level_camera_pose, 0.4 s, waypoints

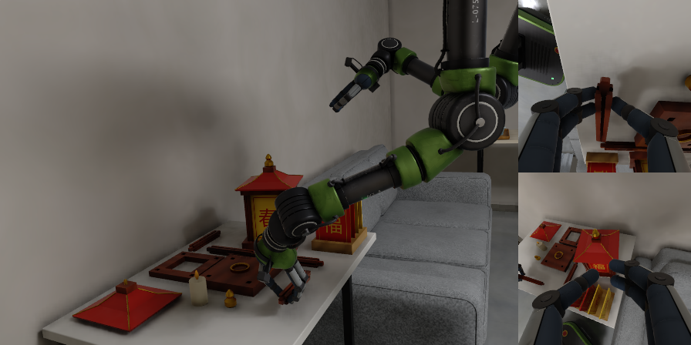R 232 82 1369, -76 64 8, 10 0 99, 13, tips 0 -16 145, 12 14 146, -12 14 146. L 21 450 901, 13 95 30, -88 -3 48, 14, tips 0 15 144, 12 -17 146, -12 -17 146. Base. Camera 1299, -2 19 98, 100 8 0
R558521592424564508510500599013t500500500i500500500m500500500 L505613475513595530412497548014t500500500i500500500m500500500 B500500500

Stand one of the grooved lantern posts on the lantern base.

L493598485492596526442474577000t500478490i500519492m500521491
